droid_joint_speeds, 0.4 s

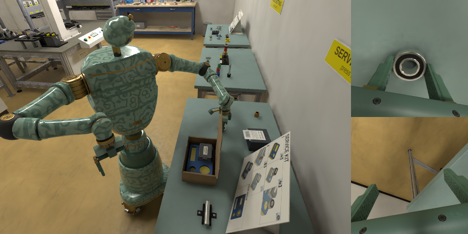R joints 102 55 -102 126 105 -94 101, 425 -220 191, 22 0 -98, 0 100 0, 110. L joints 24 71 -37 96 96 -89 89, 388 472 20, 0 -1 -100, -71 70 -1, 51. Torso joints 357. Base. Camera 1002 -275 853, -66 42 -62, 56 83 -4

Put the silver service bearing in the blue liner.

[0.00, 0.00, 0.00, 0.00, 0.00, 0.00, 0.00, 0.00, -0.06, 0.36, 0.07, 0.56, 0.18, 0.09, 0.30, 0.62, 0.000, 0.000, 0.000, 0.000]
